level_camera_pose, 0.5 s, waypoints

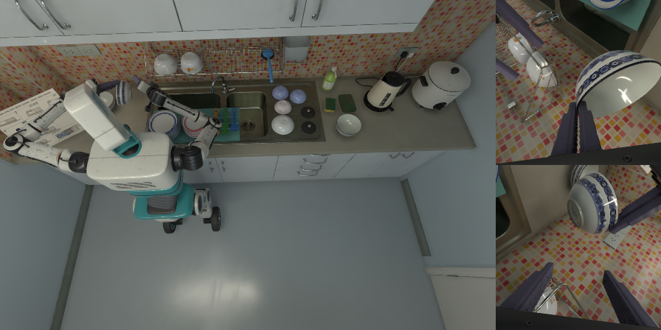R -605 1029 940, -59 35 73, -54 -84 -4, 86. L -760 1044 950, 51 42 75, -54 84 -11, 5. Base. Camera 1350, -2 92 39, 100 2 0
R349757485441535573446416496086 L310761487551542575446584489005 B500500500

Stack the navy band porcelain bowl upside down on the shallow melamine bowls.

R338765485430508571488401499086 L306750483552530580480595477000
